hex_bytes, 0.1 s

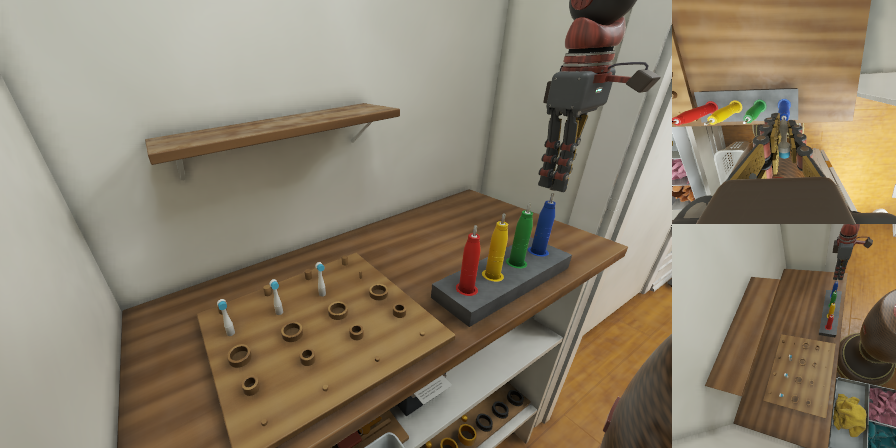R 390 233 565, 0 100 -1, 86 0 50, 11. Base. Camera 432, -3 47 88, 100 7 0

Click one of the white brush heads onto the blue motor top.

80780B80D7D77F7800FFF800800800
